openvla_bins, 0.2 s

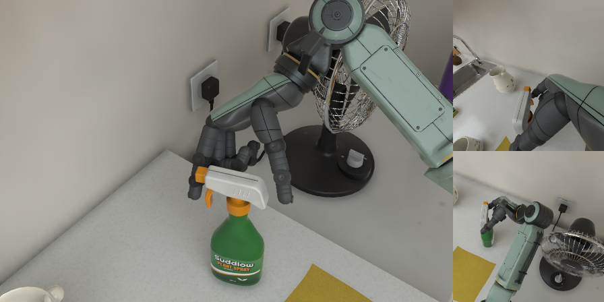R 16 52 662, -3 100 -7, -94 -1 35, 76, tips 20 -8 149, 20 121 150, 8 53 90, -13 48 80. Camera 1597, 0 -72 -69

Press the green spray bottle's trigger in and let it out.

128 132 128 128 128 128 169 128 128 128 128 128 128 128 128 128 128 128 128
